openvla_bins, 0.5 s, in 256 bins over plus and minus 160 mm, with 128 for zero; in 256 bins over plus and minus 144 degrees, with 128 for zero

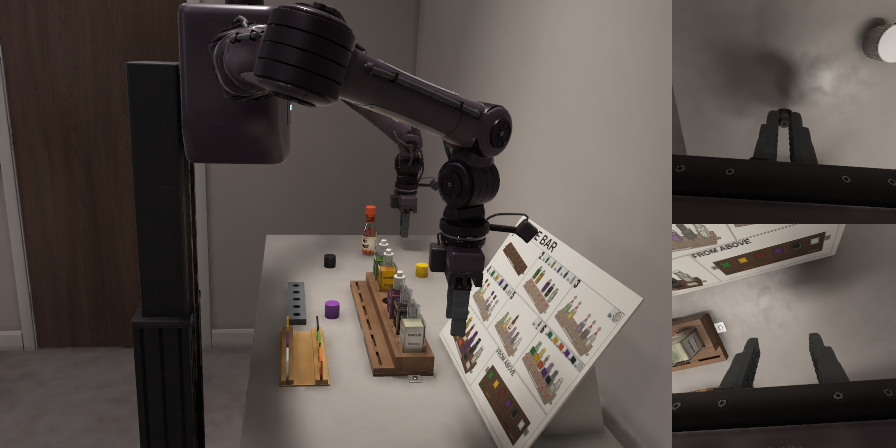R 178 141 886, -3 96 27, -7 27 -96, 50. L 205 24 1797, -2 96 27, 8 27 -96, 10. Base. Camera 1432, 3 -96 -27

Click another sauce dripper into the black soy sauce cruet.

128 128 128 128 128 128 117 119 129 37 128 128 128 1 128 128 128
